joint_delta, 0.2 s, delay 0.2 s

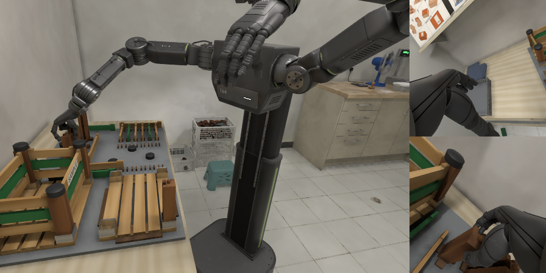R joints 95 54 -122 80 58 -46 77, 614 -410 148, -1 0 -100, 87 -50 0, 40, tips 13 12 104, 20 65 105, 6 65 105, -9 34 55, -18 33 50. L joints -13 128 33 108 108 -63 39, 491 288 499, 0 0 -100, -100 0 0, 81, tips 13 10 103, 18 -89 104, 3 -90 105, -11 -90 102, -24 -88 86. Torso joints 835. Base. Camera 813 531 570, -64 -64 -42, -72 69 7

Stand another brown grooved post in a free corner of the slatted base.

R491496498494494508508476t500508500i500493500m500493500r500500500l500500500 L499501501498502499499500 T499 B500500500
